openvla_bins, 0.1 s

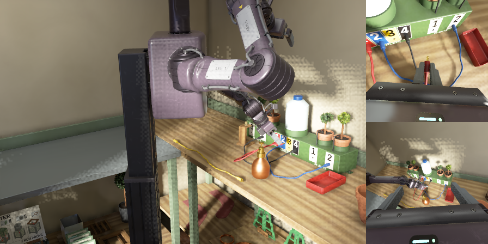R 301 -273 1212, 44 22 87, 84 24 -49, 110. L 442 90 1690, 63 73 25, 12 22 -97, 12. Base. Camera 758, -4 -95 -32

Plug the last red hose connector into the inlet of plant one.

128 128 128 128 128 128 255 144 136 124 131 114 125 0 128 128 128
